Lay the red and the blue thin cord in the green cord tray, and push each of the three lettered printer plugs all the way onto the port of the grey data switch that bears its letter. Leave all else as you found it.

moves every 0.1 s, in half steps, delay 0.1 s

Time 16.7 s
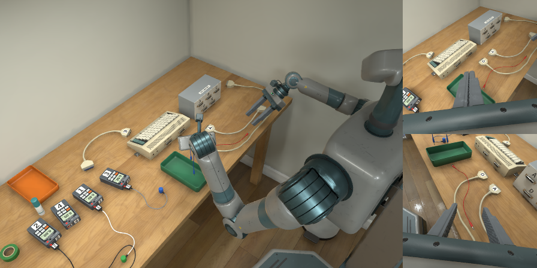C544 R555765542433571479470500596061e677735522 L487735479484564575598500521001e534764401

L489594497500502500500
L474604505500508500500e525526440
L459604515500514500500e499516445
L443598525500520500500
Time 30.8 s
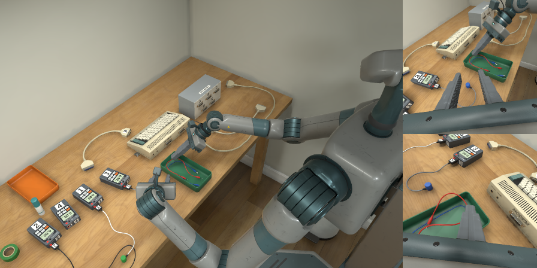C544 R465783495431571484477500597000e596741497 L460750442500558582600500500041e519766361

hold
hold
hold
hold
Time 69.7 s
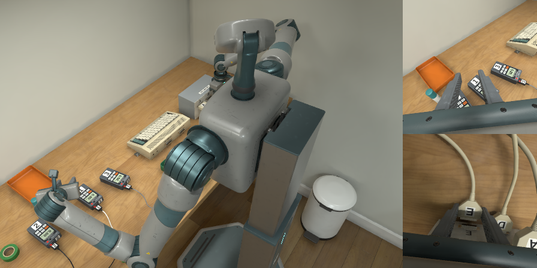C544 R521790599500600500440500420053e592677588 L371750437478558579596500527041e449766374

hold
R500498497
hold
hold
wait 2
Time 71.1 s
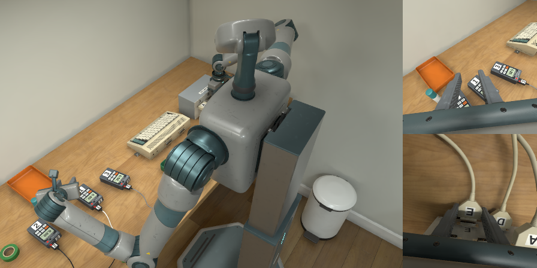C544 R519790599501600500440500420053e589677589 L371750437478558579596500527041e449766374

hold
hold
R500498500
R497498503501498501500
R494498506
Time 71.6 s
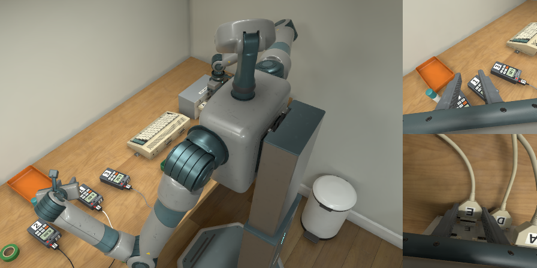C544 R518790599500600500440500420053e589677589 L371750437478558579596500527041e449766374

R491498506
R489498508
R483498511501500501500
R479498515503500503500
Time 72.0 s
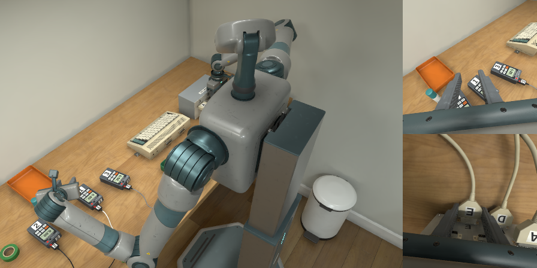C544 R517790600500600499440500420053e588677589 L371749437478558579596500527041e449766374

R476498518504500504500
R474498519506500506500
R474498519
R483498514
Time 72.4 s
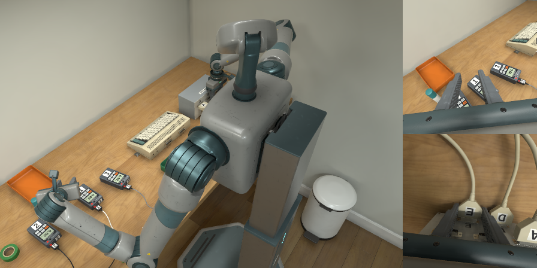C544 R517790601501600499440500420053e587678589 L371749437478558579596500526041e449766374

R491498508504500504500
R499498501503500503500
R504498496501500501500
hold
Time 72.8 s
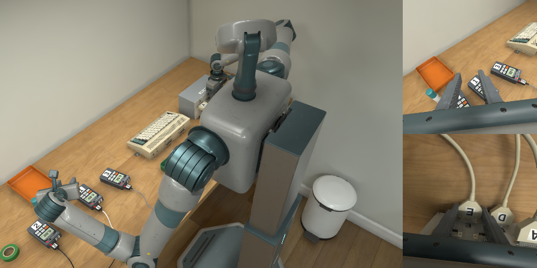C544 R517790601500600500440500420053e588678589 L371750437478558579596500527041e449766374

hold
R501498496500500500500
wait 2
R494498503501500501500
R487498507503500503500
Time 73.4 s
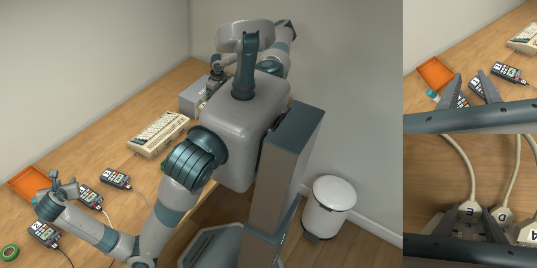C544 R517790601500600500440500420053e588678589 L371750437478558579596500527041e449766374

R481498512504500504500
R476498518
R473498521506500506500
R470498524
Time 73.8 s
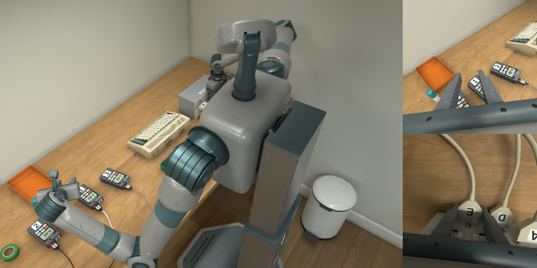C544 R517790601500600500440500420053e587678589 L372749437478558579596500526041e449766374

R469498525
hold
hold
hold
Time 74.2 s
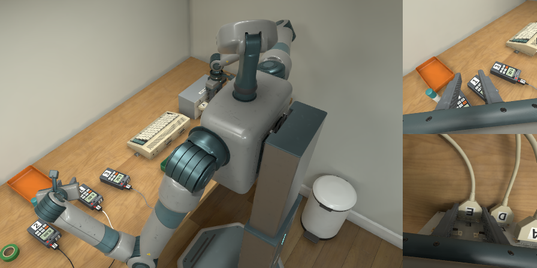C544 R516790601500600500440500420053e586678589 L372749437478558579596500526041e449766374

hold
R483498514506500506500
R491498506504500504500
R501498499503500503500
R507498493500500500500
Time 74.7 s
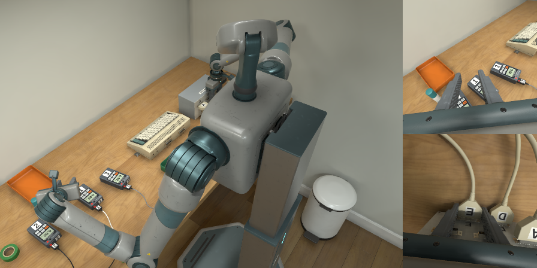C544 R516790601500600500440500420053e587678589 L371749437478558579596500527041e449766374

R507496493
R507496493
hold
hold
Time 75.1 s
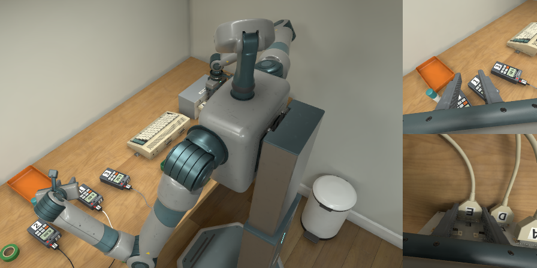C544 R516790601500600500440500420053e588678589 L371750437478558579596500527041e449766374

R501496496500500500500 B500500500
hold
hold
hold
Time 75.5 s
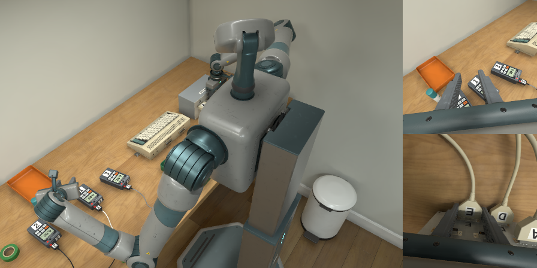C544 R516790601500600501440500420053e588678589 L371750437478558579596500527041e449766374

R501496496500500500510
R501496496500500500507
hold
hold
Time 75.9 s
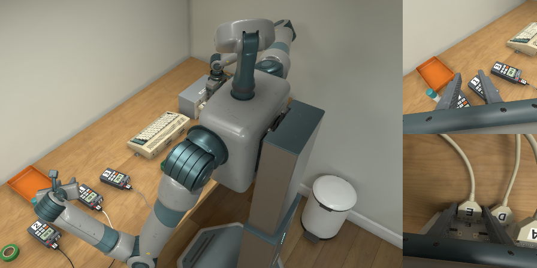C544 R517790601500600500440500420060e588678589 L371750437478558579596500527041e449766374

R503490497
R509470492
R517446483
R524418479500500500500
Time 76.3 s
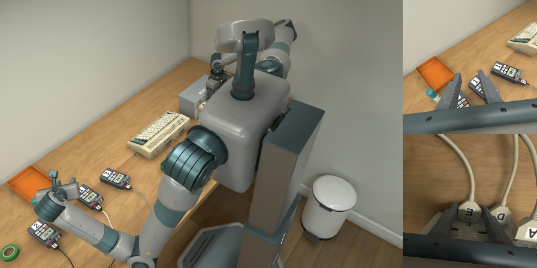C544 R518786600500600501440500420060e591676588 L371750437478558579596500527041e449766374

R531402475499500499522
R536394474
R534400475499500499519
R527418479
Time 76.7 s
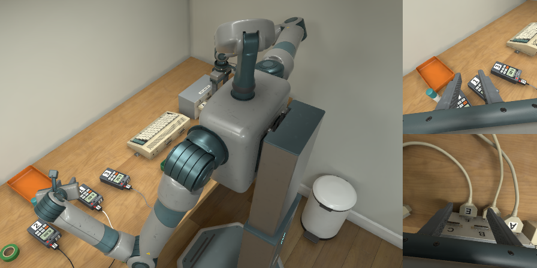C544 R523770596500600500440500420090e602672584 L371750437478558579596500527041e449766374

R520444483
R511468489
R506486494
R503494497500500500500
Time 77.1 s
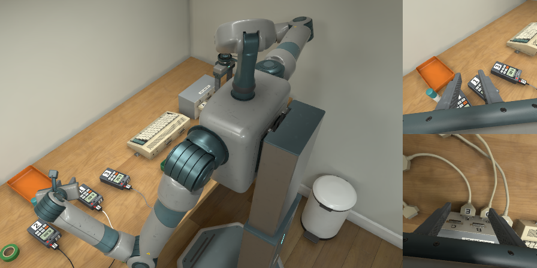C544 R525763594500600500440500420090e606671582 L371750437478558579596500527041e449766374

hold
hold
R500498497
hold
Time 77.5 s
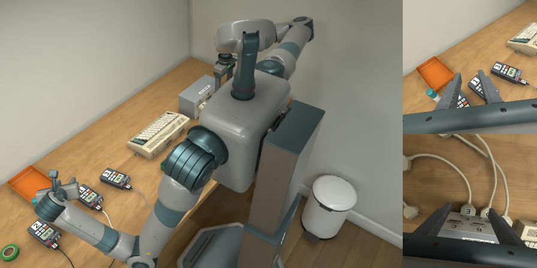C544 R526763594500600500440500420090e606671582 L371750437478558579596500527041e449766374

hold
hold
hold
hold
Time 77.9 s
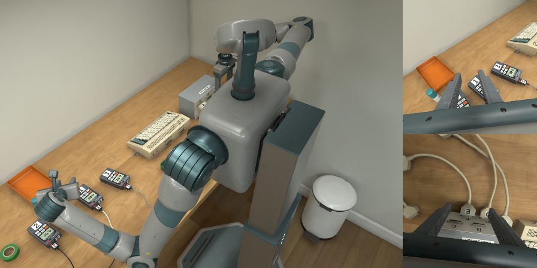C544 R525763594500600500440500420090e606671582 L371750437478558579596500527041e449766374

hold
hold
hold
hold
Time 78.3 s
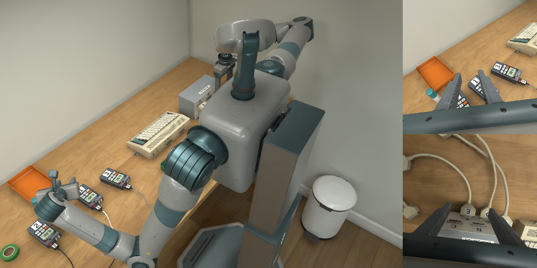C544 R525763594500600500440500420090e606671582 L371750437478558579596500527041e449766374

done
